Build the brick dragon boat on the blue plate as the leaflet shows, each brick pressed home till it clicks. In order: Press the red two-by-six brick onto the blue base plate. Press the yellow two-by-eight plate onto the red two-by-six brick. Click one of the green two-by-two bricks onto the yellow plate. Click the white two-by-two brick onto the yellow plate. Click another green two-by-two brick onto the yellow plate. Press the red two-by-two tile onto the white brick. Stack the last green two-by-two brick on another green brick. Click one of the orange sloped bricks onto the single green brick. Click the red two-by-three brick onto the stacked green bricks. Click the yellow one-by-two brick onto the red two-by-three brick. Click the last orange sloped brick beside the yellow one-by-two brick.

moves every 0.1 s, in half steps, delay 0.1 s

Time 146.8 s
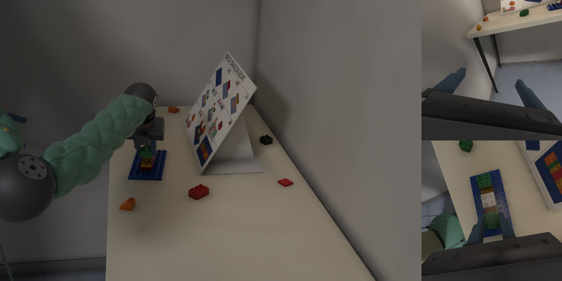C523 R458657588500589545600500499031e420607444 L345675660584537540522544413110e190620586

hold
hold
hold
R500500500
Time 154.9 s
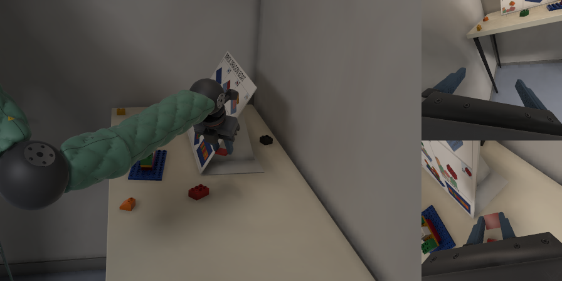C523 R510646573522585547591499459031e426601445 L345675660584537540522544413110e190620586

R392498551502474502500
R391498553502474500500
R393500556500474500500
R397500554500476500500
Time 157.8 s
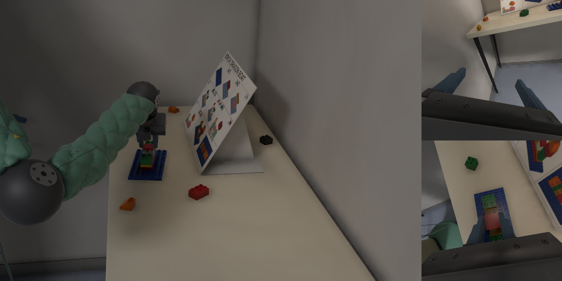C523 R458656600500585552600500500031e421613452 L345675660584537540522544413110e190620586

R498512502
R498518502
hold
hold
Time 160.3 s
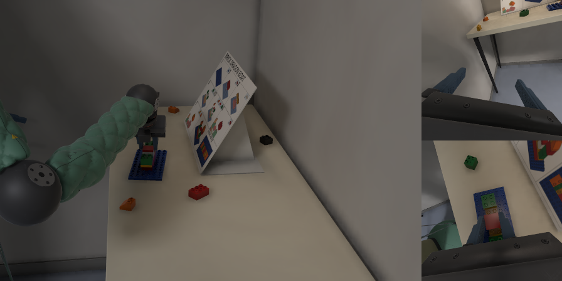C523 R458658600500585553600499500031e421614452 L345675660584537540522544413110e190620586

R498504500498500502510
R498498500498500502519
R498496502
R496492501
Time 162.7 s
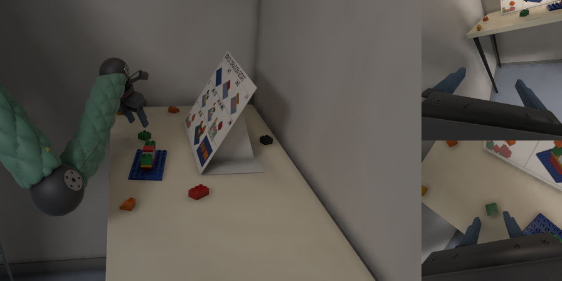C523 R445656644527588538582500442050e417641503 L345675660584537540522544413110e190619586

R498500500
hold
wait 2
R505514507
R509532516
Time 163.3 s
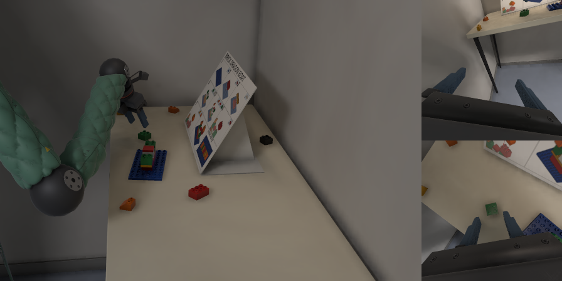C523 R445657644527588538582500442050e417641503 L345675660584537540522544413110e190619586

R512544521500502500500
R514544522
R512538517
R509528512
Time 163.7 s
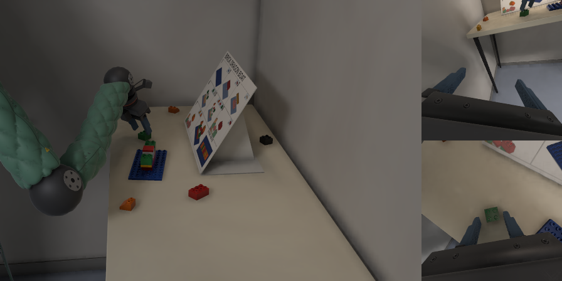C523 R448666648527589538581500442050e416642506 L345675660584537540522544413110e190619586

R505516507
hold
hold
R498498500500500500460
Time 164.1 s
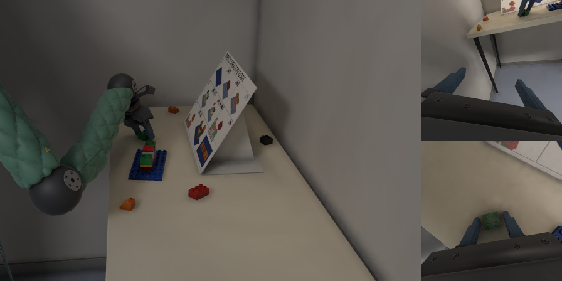C523 R449670650527588538581500442050e415643507 L345675660584537540522544413110e190619586

R498498500500500500460
R498498500500500498460
R498498500500500498462
R498498500500500500500
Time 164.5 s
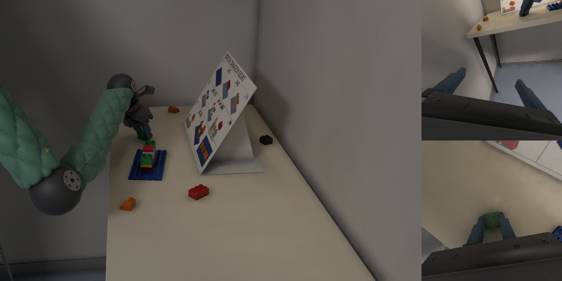C523 R449670650528588538581500442031e415643507 L345675660584537540522544413110e190619586

hold
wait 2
R498474500
R499448496500498500500
R501426486500490500500
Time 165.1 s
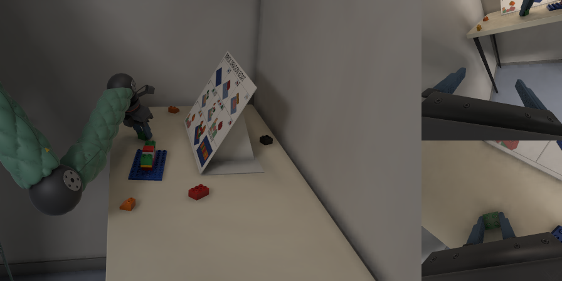C523 R449669650527588538581500442031e416643507 L345675660584537540522544413110e190619586

R502420472500482500500
R504424448500478500500e530466449
R507438426500476500500
R510460412500474500500
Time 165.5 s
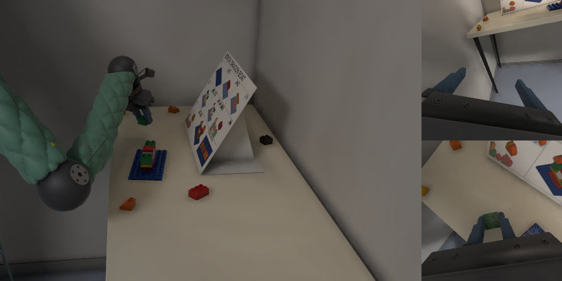C523 R450653644523588541587500451031e422637501 L345675660584537540522544413110e190619586

R514474405500474500500
R512490402500474500500
R512496402500474500500
R510496404500476502500
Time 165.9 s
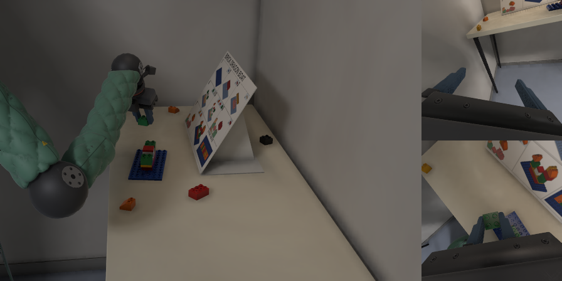C523 R453648624516588544595499468031e425628479 L345675659584537540522544413110e190619586

R512498404500476502500
R512500404500474500500
R511504406500476500500
R509510416500478500500
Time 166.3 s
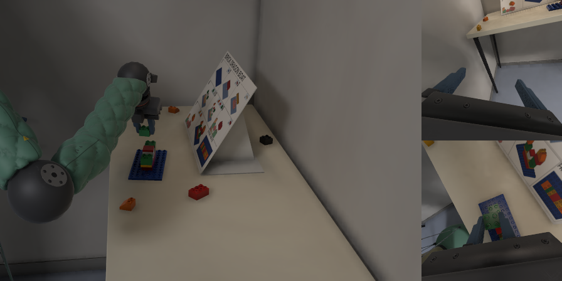C523 R456648604507588547599500486031e423616457 L345675660584537540522544413110e190619586

R508516430500482500500
R504522458500488500500
R501526480
R499520494498498500500
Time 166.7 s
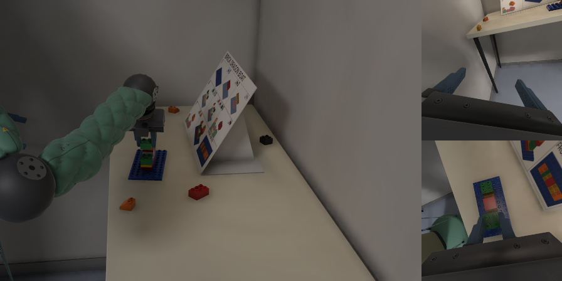C523 R458651589500588547600500499031e420606443 L345675659584537540522544413110e190619586

hold
R498498502
hold
hold
hold
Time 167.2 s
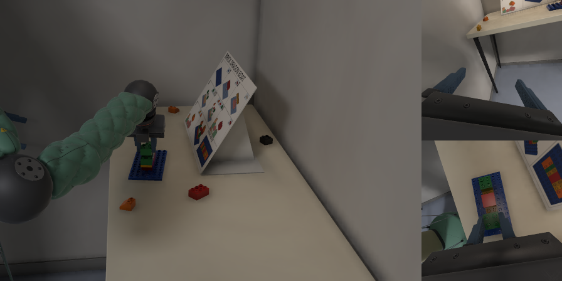C523 R458654588500588547600500500031e419607443 L345675660584537540522544413110e190619586

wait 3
R498496502
hold
hold
R498502502
R498506502
R498508502
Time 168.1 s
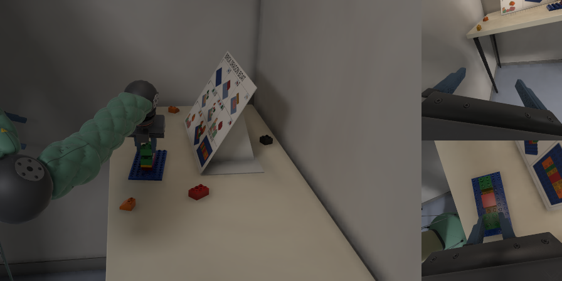C523 R458654588500588547600500500031e419607443 L345675660584537540522544413110e190619586

R498508502
R498508502
R498508502
R498512502
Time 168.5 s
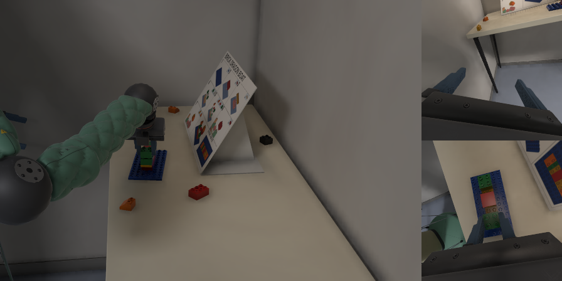C523 R458656588500588547600500500031e419607443 L345675660584537540522544413110e190619586

R498516500
hold
R498512500
hold
hold
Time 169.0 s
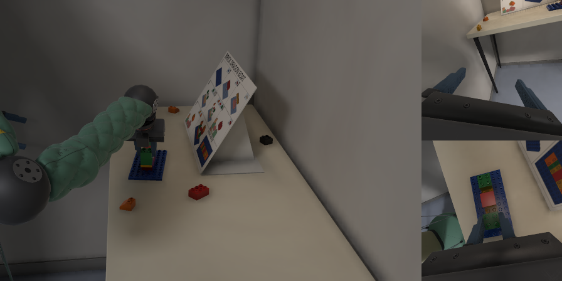C523 R458657588500588547600500500031e419608443 L345675660584537540522544413110e190620586

R498504502500500500510
R498498502498500500519
R498496502
R496492501500500500500
hold
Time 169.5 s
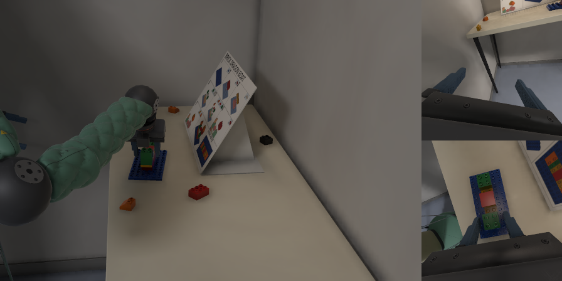C523 R458658588500588547600500500050e419608443 L346675660584537540522544413110e190620586

R496490501
R498470502
R500448508500502500500
R503446540500506500500
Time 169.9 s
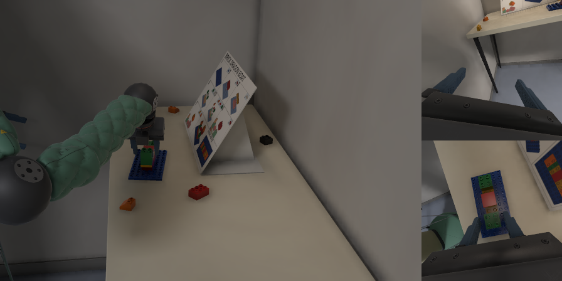C523 R458655588500588547600500500050e419607443 L345675660584537540522544413110e190619586

R503460577500510500500
R501480601502512500500
R504494610502512498500
R506502610502514498500
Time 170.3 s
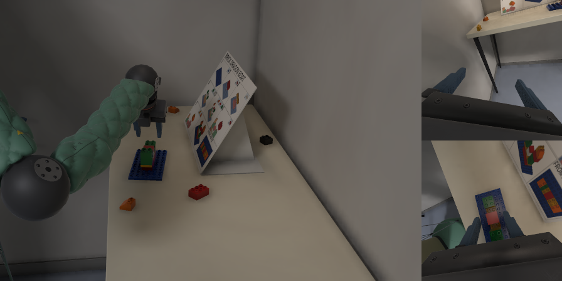C523 R459647599502588547600500495050e425613456 L345675660584537540522544413110e190620586

R506506608502514498500
R506508608502514498500
R504508610502514498500
R503508612502512498500
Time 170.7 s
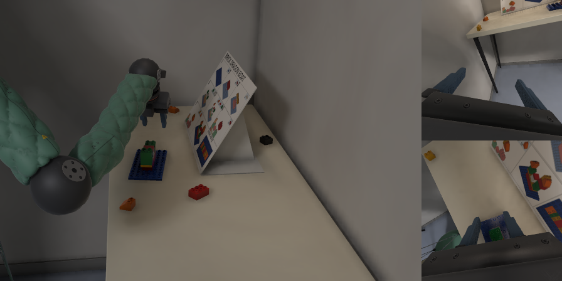C523 R460648622507587548599500485050e428623478 L345675660584537540522544413110e190619586

R505508612500512498500
R505508612500514498500
R504508608502514498500
R506506610502514498500
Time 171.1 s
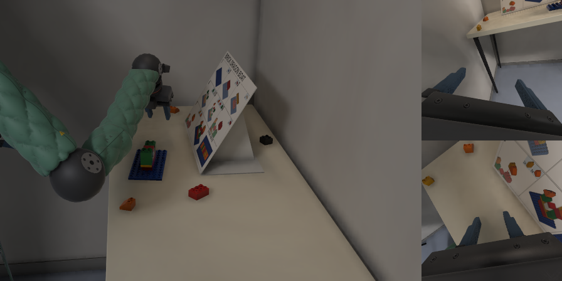C523 R462651648513587548597500475050e430629502 L345675660584537540522544413110e190619586

R506508610502514498500
R504508608502514498500e489512612
R504508608502512498500e485506611
R504508610502512498500e487500612
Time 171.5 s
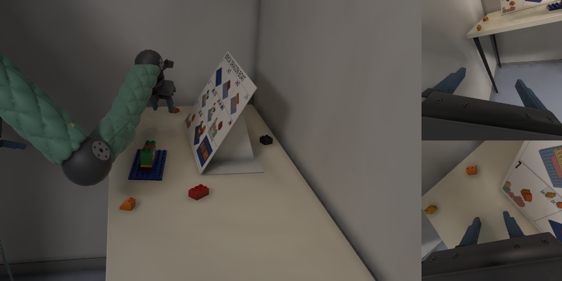C523 R463653669517586548594500466050e429632525 L345675660584537540522544413110e190619585

R506506608502514498500e487492610
R507508602502514498500e486490606
R506506598502512498500e483486601
R506506581502510498500e495478583
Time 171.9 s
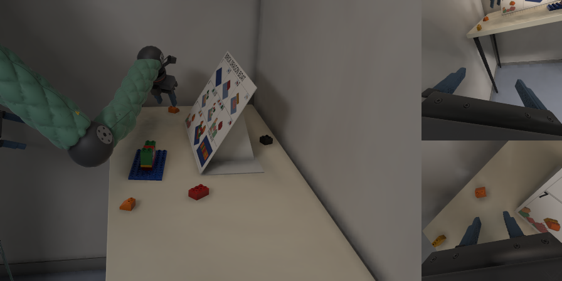C523 R465655692522586547590500457050e426631548 L345675660584537540522544413110e190619585

R502502562502508498500e515464559
R503500531e520470529
R500498508500502500500e510486510
R501498496
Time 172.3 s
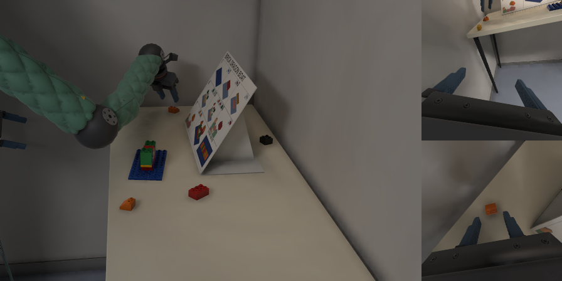C523 R466657709526585546587500451050e428626561 L345675660584537540522543413110e190619585

hold
hold
hold
hold
R499496494
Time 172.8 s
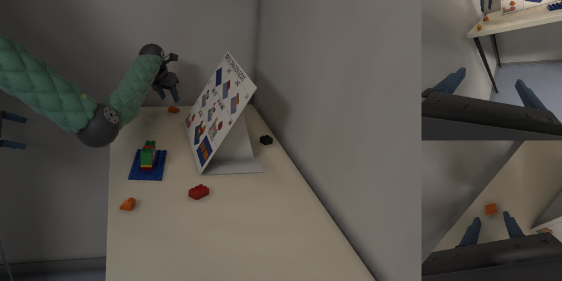C523 R466657709526585546587500451050e428625561 L345675660584537540522543413110e190619585

hold
hold
hold
R500514508500498500500
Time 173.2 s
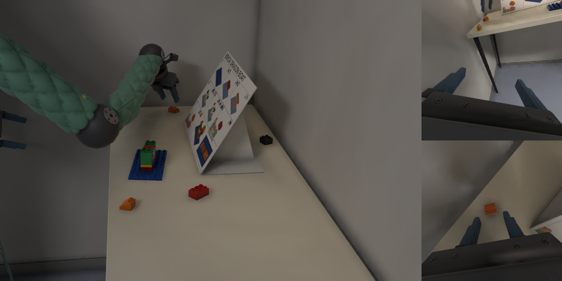C523 R466657709526585546587500451050e428625561 L345675660584537540522544413110e190619585

R502532517500496500500
R507542522
R512542521500496498500
R508534518
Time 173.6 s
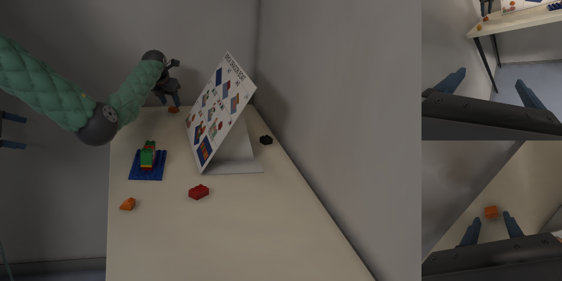C523 R467665713525585546588500453050e427625564 L345675660584537540522543413110e190619586

R507524514
R505514507
hold
R498498498
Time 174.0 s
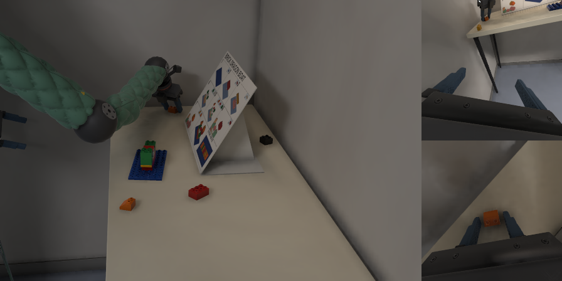C523 R469670716525585546589499454050e426625567 L345675660584537540522543413110e190619585

R498496498502500500460
R498496498502500500460
R498496498500500500460
R498496498500500500469
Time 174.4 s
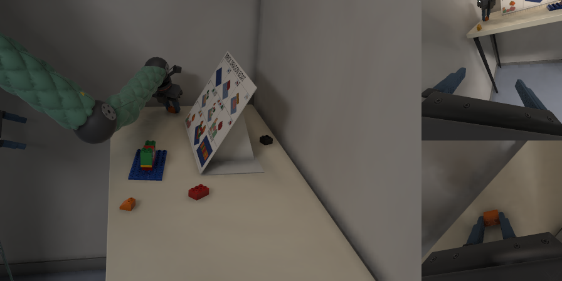C523 R469670716525585547589500454031e425625567 L345675660584537540522543413110e190619585

hold
hold
R498470498
R499440494
R498416483500496500500
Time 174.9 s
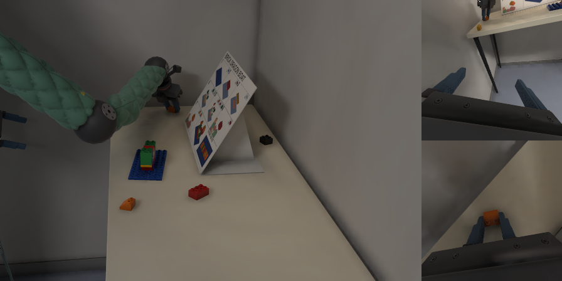C523 R468668716525585547589500454031e426625567 L345675660584537540522543413110e190619585

R495408466500490500500
R494416443500486500500e530492449
R492432420500486500500
R489454403500486502500
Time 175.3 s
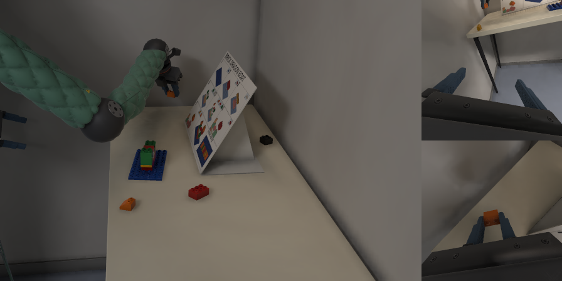C523 R468653711523585548591499458031e432622560 L345675660584537540522543413110e190619585

R487474396500486502500
R488490393500486500500
R488496391500488500500
R488500391500488502500
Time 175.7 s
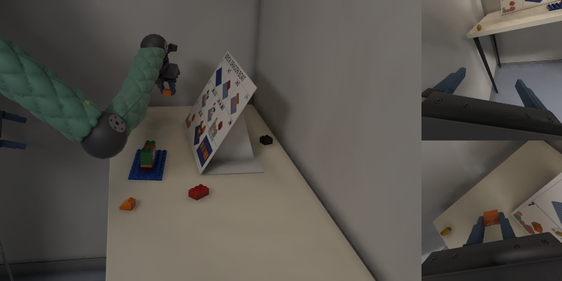C523 R465644688517585550595499468031e436624539 L345675660584537540522544413110e190619586

R489498389500486502500
R488500391500486500500
R488500393500486500500e494498394
R488500393500486502500
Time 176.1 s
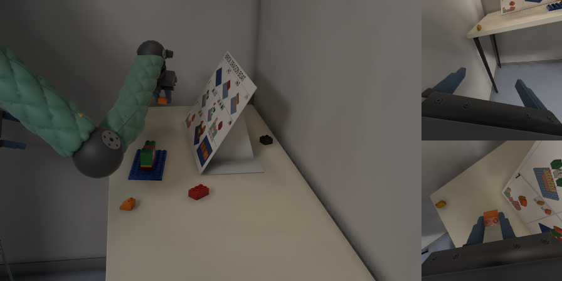C523 R463644664512585552597499477031e437624515 L345675660584537540522544413110e190619586

R488498393500486502500
R488500391500486500500
R486500392500486500500
R486502392500488500500
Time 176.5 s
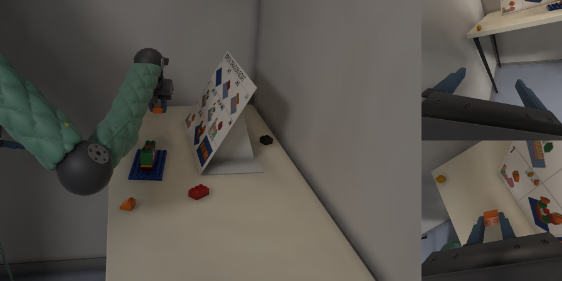C523 R461644641507585553599500487031e435621491 L345675660584537540522544413110e190619586

R487504396500488500500
R488518407498488502500
R489528430500488502500
R494538462
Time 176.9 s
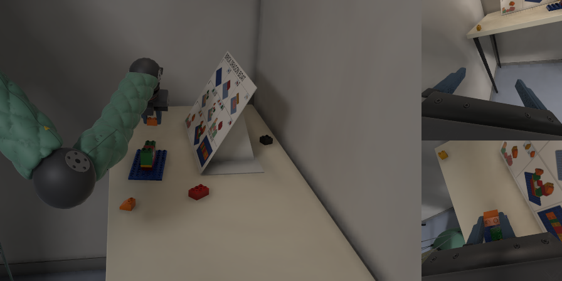C523 R459645621503585553600499495031e431615469 L345675659584537540522544413110e190619586

R498536489
R498524502498498500500
R498508502
hold
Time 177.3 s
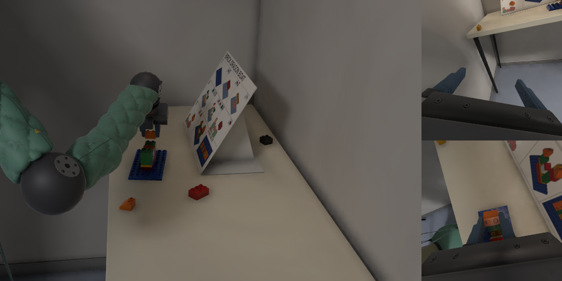C523 R458654614499585553600501500031e428615464 L345675660584537540522544413110e190619586

hold
hold
hold
hold
hold
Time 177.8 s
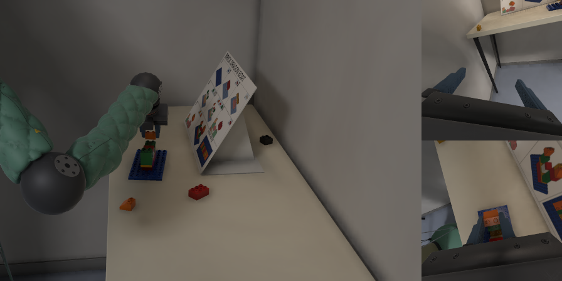C523 R458654614499585553600500500031e428615464 L345675659584537540522544413110e190619586

R497498503
R495496505
hold
R498496502
hold
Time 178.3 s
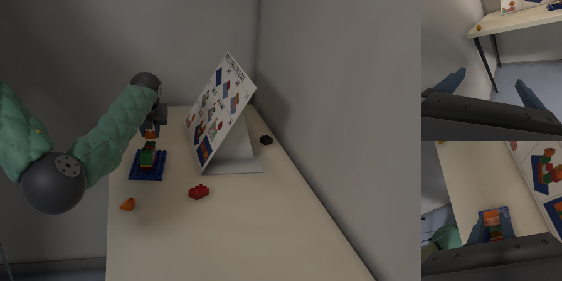C523 R458654615499585553600500500031e428615464 L345675660584537540522544413110e190619586

hold
R498502502
R498508502
R498508502
R498508500
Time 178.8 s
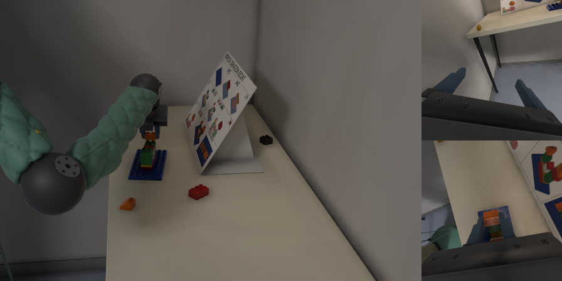C523 R458655615499585553600500500031e428615464 L345675660584537540522544413110e190619586

R498510500
R498514500
hold
R498506502
